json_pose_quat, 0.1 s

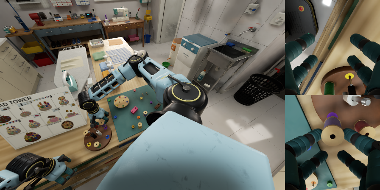R 453 -163 102, 0 0 -100, 77 64 0, 24, tips 19 -20 131, 19 20 131, -19 15 130, -19 -16 130. L 424 108 77, -1 0 -100, 99 -14 -1, 48, tips 19 32 131, 19 -32 131, -19 -32 131, -19 32 131. Base. Head -60 50. Camera 93 -67 684, 32 -55 -77, -86 -51 0
{"right": {"position": [0.453, -0.163, 0.102], "rotation": [0.003, 0.426, 0.905, 0.000], "gripper": 0.024, "thumb": [0.019, -0.020, 0.131], "index": [0.019, 0.020, 0.131], "middle": [-0.019, 0.015, 0.130], "ring": [-0.019, -0.016, 0.130]}, "left": {"position": [0.424, 0.108, 0.077], "rotation": [0.001, -0.757, -0.654, 0.002], "gripper": 0.048, "thumb": [0.019, 0.032, 0.131], "index": [0.019, -0.032, 0.131], "middle": [-0.019, -0.032, 0.131], "ring": [-0.019, 0.032, 0.131]}, "base": [0.000, 0.000, 0.000], "head": [-1.041, 0.881]}

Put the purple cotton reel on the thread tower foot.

{"right": {"position": [0.453, -0.163, 0.097], "rotation": [0.000, 0.425, 0.905, -0.004], "gripper": 0.009, "thumb": [0.019, -0.015, 0.130], "index": [0.019, 0.013, 0.129], "ring": [-0.019, -0.015, 0.130]}, "head": [-1.040, 0.881]}
